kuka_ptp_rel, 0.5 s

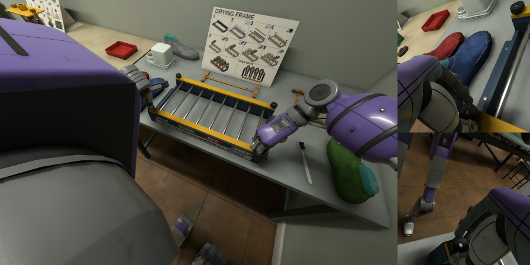R joints 94 14 -90 69 113 -84 -99, 432 18 91, 0 0 -100, -86 50 0, 21, tips 14 25 125, 23 62 125, 7 62 125, -10 40 65. L joints -6 43 25 127 15 -94 69, 313 476 91, 0 0 -100, -41 -91 0, 21, tips 15 -26 125, 24 -62 126, 7 -61 125, -10 -40 65. Torso joints 467. Base. Head 40 57. Camera 122 45 542, 41 35 -84, 65 -76 0

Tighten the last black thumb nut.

R: PTP_REL {A1 -0.03, A2 4.29, A3 -0.48, A4 5.45, A5 0.38, A6 7.91, A7 10.15}
R: GRIP(4.5)
R: SET_thumb({thumb_x 1.4, thumb_y 9.2, thumb_z -3.7})
R: SET_index({index_x -1.1, index_y -5.8, index_z -1.4})
R: SET_middle({middle_x -0.5, middle_y -5.3, middle_z -2.1})
R: SET_ring({ring_x 0.0, ring_y 0.0, ring_z -3.6})
L: PTP_REL {A1 -6.00, A2 1.01, A3 4.49, A4 0.32, A5 5.54, A6 9.63, A7 -8.96}
L: GRIP(3.4)
L: SET_thumb({thumb_x 1.9, thumb_y -16.8, thumb_z -6.5})
L: SET_index({index_x -1.1, index_y 9.6, index_z -3.4})
L: SET_middle({middle_x -0.6, middle_y 8.2, middle_z -3.6})
L: SET_ring({ring_x 0.0, ring_y -0.1, ring_z -4.4})
